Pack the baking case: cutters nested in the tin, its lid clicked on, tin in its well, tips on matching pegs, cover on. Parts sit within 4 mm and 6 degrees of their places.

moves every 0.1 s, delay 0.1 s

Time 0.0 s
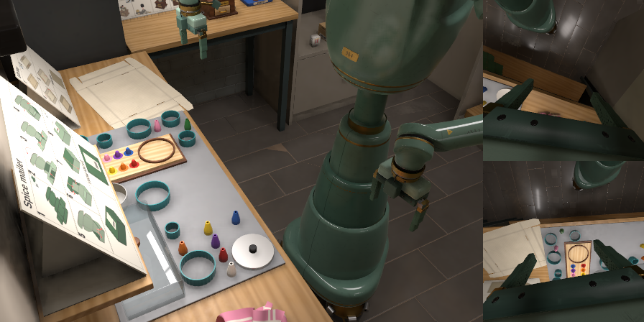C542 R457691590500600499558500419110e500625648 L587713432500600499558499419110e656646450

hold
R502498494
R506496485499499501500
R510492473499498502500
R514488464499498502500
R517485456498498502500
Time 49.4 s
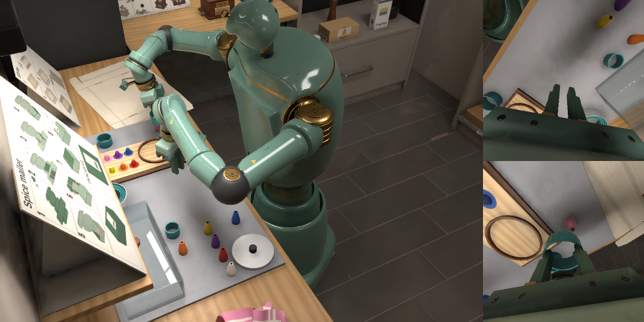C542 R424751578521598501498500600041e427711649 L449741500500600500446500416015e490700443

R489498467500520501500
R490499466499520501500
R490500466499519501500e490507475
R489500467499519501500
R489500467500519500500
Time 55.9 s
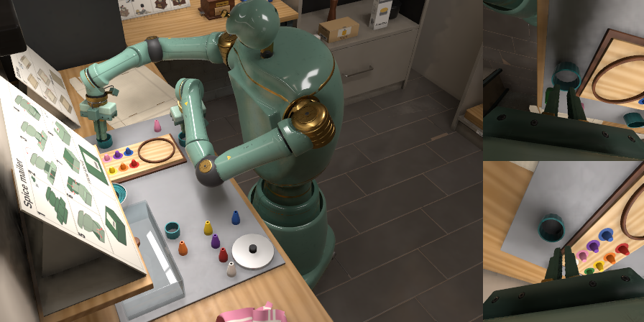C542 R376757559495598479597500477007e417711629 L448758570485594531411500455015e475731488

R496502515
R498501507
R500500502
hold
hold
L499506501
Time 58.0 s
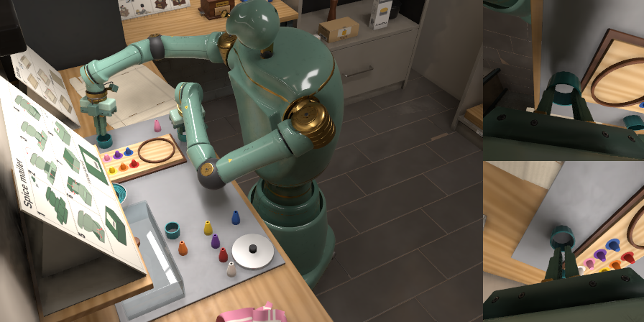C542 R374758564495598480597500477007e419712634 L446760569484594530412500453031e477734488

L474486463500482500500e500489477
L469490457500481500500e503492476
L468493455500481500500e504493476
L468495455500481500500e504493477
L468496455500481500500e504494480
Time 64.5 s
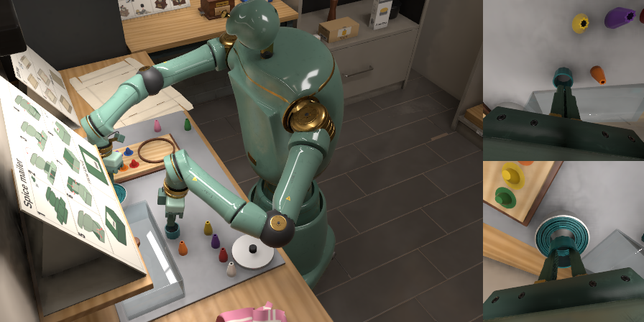C542 R394755492495598480597500477022e422708571 L446758463479598497511500401002e518724430

R500500500
hold
R500499501
R500499501
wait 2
R501503501
R502507502 L500500501
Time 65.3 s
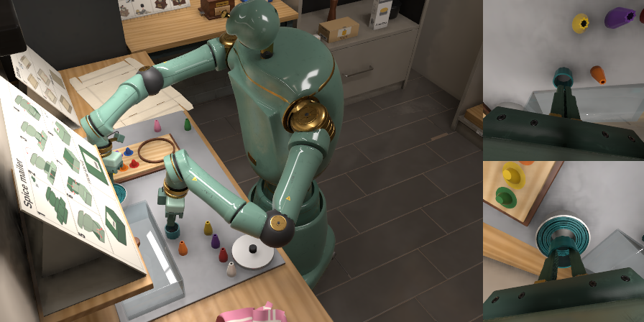C542 R394755492495598480597500477022e422708571 L446758463479598497511500401002e518724430

R502510502 L500504502
R501511501 L500508503
R501513500 L500512502
R501514500 L500515500
R501514500 L500515500
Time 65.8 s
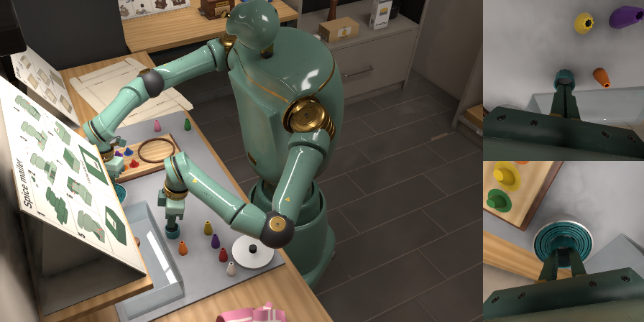C542 R394760492495598480597500477022e422711572 L445762464479598497511500401002e518726431

R500511500 L501513501
R500508500 L501509500
R501507501 L501505500
L500502501
hold
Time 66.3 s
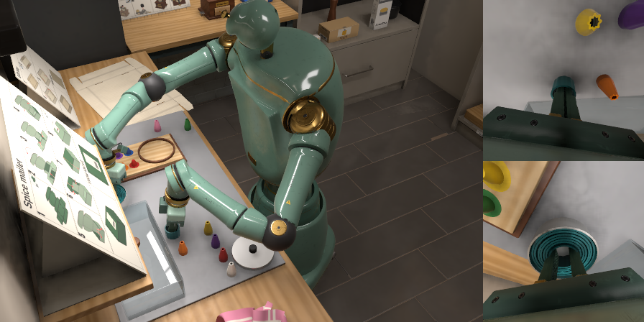C542 R394767492495598480597500477021e423714571 L445768463479598497511500401002e519730432

R500499500
R500499500500500500490 L501499500500500500511
R500499500500500500490
R500499500500500500491
hold
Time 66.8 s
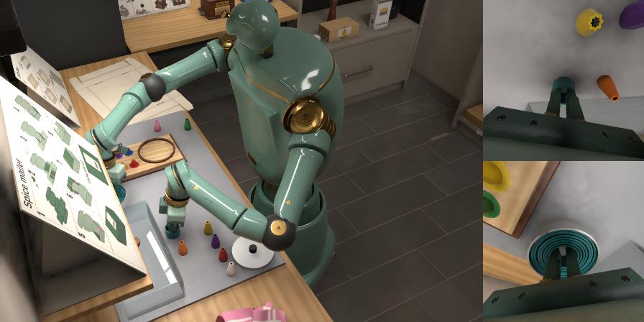C542 R394767492496598480597500477011e423714571 L445768464479598497511500401011e519730432

hold
R501495501 L500496500
R501488501 L500492500
R500478500 L501483500
R499472502500501500505 L501474501
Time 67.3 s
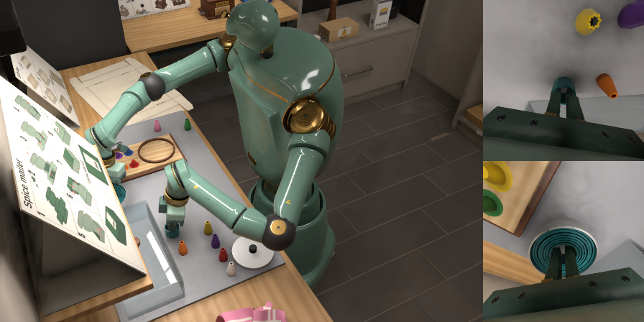C542 R394765492495598480597500477008e422713572 L445767463479598497511500401011e519729431

R489474513498505501500 L499468506
R478482526497510501533 L496466512e483480501
R469489536497512501500 L488466520e474479506
R466493540497512501500 L480468525e466477511
R465496542497513501500 L471476527e462482518
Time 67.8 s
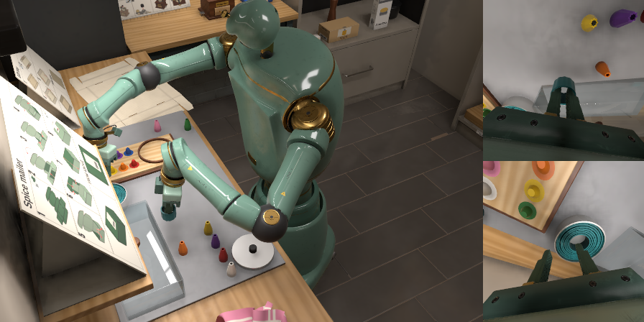C542 R386753502491597477594500465046e417709581 L443750468479598497511500401011e511718431

R464498542497513501500 L465485528e460489525
R464499542497512501500 L461495528500500500500e462496530
R466500541498512502500 L459502526e465502533
R470501536498513502500 L458508524
R475503530498512502500 L458512522
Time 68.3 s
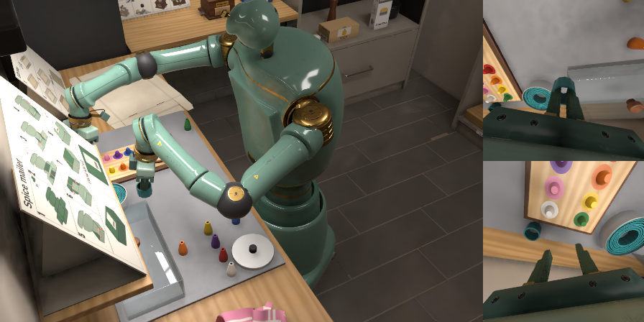C542 R366752524483595475583500444046e414709599 L423744483480598497511500401011e490713445

R482503521498510502500 L457515519
R489502513499507502500 L458516516
R495501506 L462516511
R499500501500501501500 L468514506
L478511502
